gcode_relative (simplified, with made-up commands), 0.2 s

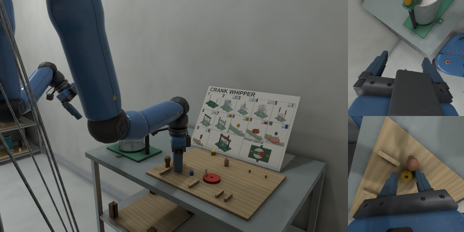R 466 -169 25, 0 0 -100, 72 70 0, 48. L 393 328 173, 50 -30 -81, -83 -44 -35, 94. Base. Camera -197 -710 453, 74 62 -27, 65 -76 0

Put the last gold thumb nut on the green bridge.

T1 G91 G1 X-0.1 Y0.0 Z-0.4 A0.0 B0.0 C-0.2 S7.6
